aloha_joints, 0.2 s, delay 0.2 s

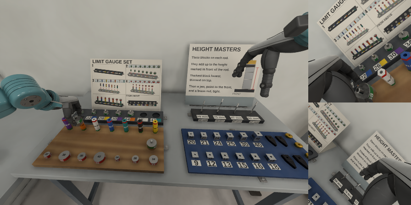R joints 96 55 -41 113 74 -111 46, 480 -291 303, 0 0 -100, 100 0 0, 96, tips 15 -12 123, 21 106 124, 4 106 125. L joints 90 62 -77 108 60 -72 51, 563 302 105, 0 0 -100, -100 -3 0, 20, tips 15 -21 125, 15 -69 126, 7 -44 66. Torso joints 261. Base. Camera 174 -4 463, 81 -4 -59, -5 -100 0
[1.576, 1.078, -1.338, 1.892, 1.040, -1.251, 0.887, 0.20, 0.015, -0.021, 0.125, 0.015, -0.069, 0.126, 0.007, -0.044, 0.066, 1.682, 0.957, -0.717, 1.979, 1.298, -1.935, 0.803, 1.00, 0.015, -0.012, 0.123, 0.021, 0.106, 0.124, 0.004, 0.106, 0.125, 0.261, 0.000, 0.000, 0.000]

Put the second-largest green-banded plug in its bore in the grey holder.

[1.634, 0.779, -1.383, 1.722, 0.998, -1.309, 0.962, 0.05, 0.016, -0.037, 0.122, 0.017, -0.054, 0.122, 0.007, -0.045, 0.062, 1.680, 0.959, -0.716, 1.980, 1.299, -1.933, 0.803, 1.00, 0.015, -0.012, 0.123, 0.021, 0.106, 0.124, 0.004, 0.106, 0.125, 0.261, 0.000, 0.000, 0.000]
